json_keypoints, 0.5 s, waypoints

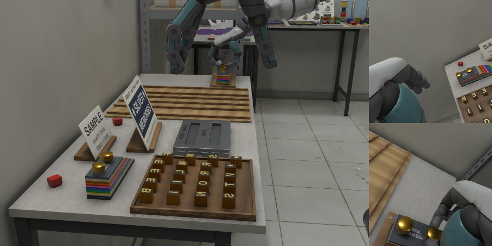R 636 -529 64, 1 1 -100, 99 -16 1, 8, tips 24 36 133, 26 76 135, 9 54 83. L 580 468 291, 0 0 -100, -98 -20 0, 119, tips 22 14 152, 30 -130 154, 6 -130 154. Base. Camera 545 1114 415, 14 -93 -34, -99 -15 0
{"right": {"points": [634.7, -531.2, 184.5, 622.4, -527.2, 64.3, 650.3, -531.7, 64.7], "thumb": [23.6, 36.3, 133.0], "index": [26.4, 75.8, 135.2], "middle": [8.9, 54.1, 82.7]}, "left": {"points": [580.2, 468.8, 411.4, 511.8, 454.7, 291.7, 648.0, 482.2, 291.2], "thumb": [21.6, 13.5, 151.9], "index": [29.9, -129.7, 153.6], "middle": [5.8, -130.2, 154.5]}, "base": [0.0, 0.0, 0.000]}

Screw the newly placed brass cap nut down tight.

{"right": {"points": [632.5, -529.0, 184.5, 627.2, -520.5, 64.5, 641.0, -535.1, 64.5], "thumb": [24.0, 39.5, 131.9], "index": [26.9, 72.9, 134.3], "middle": [9.0, 54.8, 80.0]}, "left": {"points": [579.8, 468.4, 411.0, 511.3, 454.5, 291.2, 647.8, 481.0, 290.8]}, "base": [0.5, -0.4, 0.000]}
